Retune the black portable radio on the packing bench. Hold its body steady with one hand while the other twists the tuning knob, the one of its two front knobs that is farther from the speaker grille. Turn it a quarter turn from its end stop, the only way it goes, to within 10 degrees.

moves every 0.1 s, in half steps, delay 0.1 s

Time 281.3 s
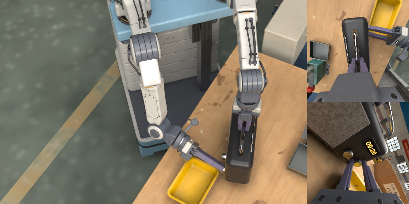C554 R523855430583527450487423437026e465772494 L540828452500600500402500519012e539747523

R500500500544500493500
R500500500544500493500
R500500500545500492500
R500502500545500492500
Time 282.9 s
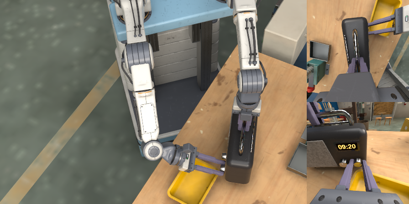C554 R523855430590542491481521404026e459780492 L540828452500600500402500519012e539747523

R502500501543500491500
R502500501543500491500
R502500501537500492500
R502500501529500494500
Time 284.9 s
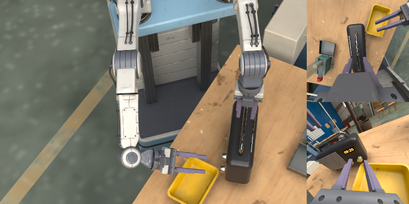C554 R507843429593535505483555418036e449787491 L540807452500600500402500519032e539743525

L499472502
R495494501
hold
L500500500
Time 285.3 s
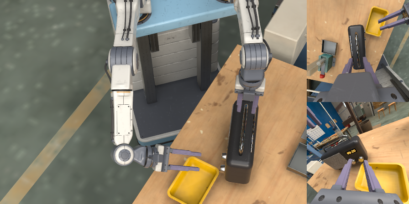C554 R503839429593535505484555418036e446783491 L540801452500600500402500519032e539743525

hold
hold
hold
hold
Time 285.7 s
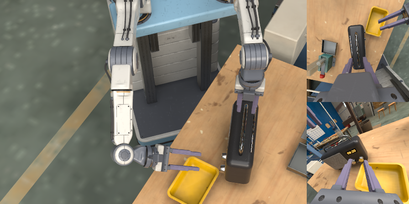C554 R503839429593535505484555418036e446783491 L540801452500600500402500519032e539743525

hold
hold
hold
hold
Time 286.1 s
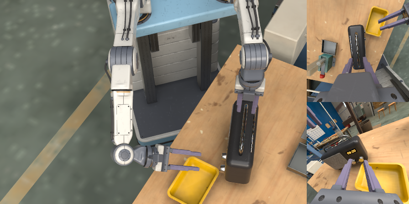C554 R503839429593535505484555418036e446783491 L540801452500600500402500519032e539743525

done
